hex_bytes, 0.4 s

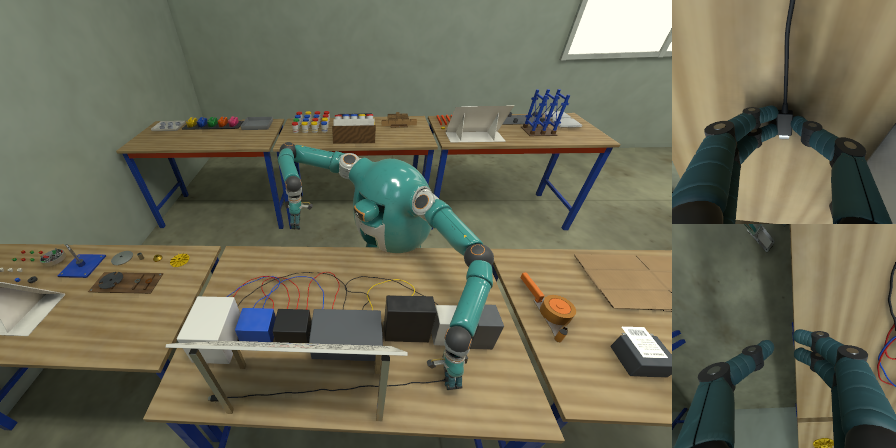R -233 974 1216, -5 100 1, -8 1 -100, 21, tips 0 -20 145, 12 18 147, -12 19 146. L 335 1089 503, 6 100 -2, -5 2 100, 13, tips 0 16 145, 12 -14 146, -12 -14 146. Base. Camera 1966, -3 63 78, 100 4 0

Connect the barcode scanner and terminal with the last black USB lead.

800800800800800800D4A8008008008008008008008008007FD7F97C2800800800FED8007927B280085F7CD8008647BE800800800
